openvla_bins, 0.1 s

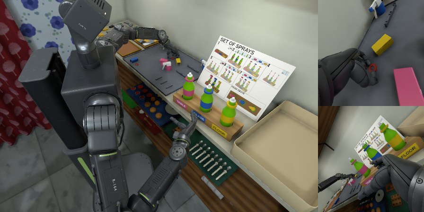R 105 44 841, -34 -66 67, 94 -27 21, 81, tips 13 -10 103, 18 89 104, 3 90 105, -11 90 102, -24 88 86. L 103 -354 1392, 0 70 71, -100 2 -3, 10, tips 14 -23 90, 15 -55 91, 6 -36 59, -8 -34 53, -18 -33 48. Base. Camera 1569, -4 -70 -71

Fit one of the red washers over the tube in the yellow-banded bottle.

128 128 128 128 128 128 255 128 128 128 128 128 128 128 128 128 128 128 128 128 128 128 129 126 126 128 128 128 0 128 128 128 128 128 128 128 128 128 128 128 127 128 128 128 128 128 128
